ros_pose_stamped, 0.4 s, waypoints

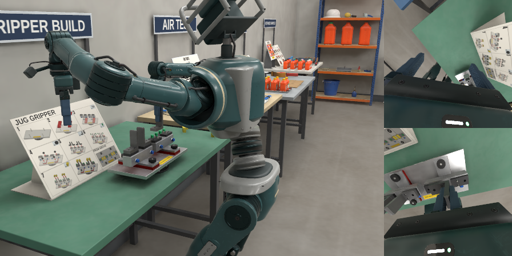R 379 -158 185, -1 1 -100, -5 -100 0, 10. L 381 383 316, 0 0 -100, 71 -71 0, 110. Base. Camera -386 1203 578, 39 -88 -27, -91 -41 0
right_pose: {position: {x: 0.3786, y: -0.1576, z: 0.1849}, orientation: {x: -1.000, y: 0.026, z: 0.007, w: 0.003}}
right_gripper: {position: 0.0096}
left_pose: {position: {x: 0.3813, y: 0.3828, z: 0.3163}, orientation: {x: 0.924, y: 0.383, z: 0.000, w: 0.002}}
left_gripper: {position: 0.1100}
base: {forward: 0.0000, left: 0.0000, turn_left: 0.000}

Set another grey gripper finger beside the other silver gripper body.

right_pose: {position: {x: 0.3679, y: -0.1468, z: 0.1787}, orientation: {x: -1.000, y: 0.012, z: 0.007, w: 0.003}}
right_gripper: {position: 0.0000}
left_pose: {position: {x: 0.3812, y: 0.3828, z: 0.3158}, orientation: {x: 0.924, y: 0.383, z: 0.000, w: 0.002}}
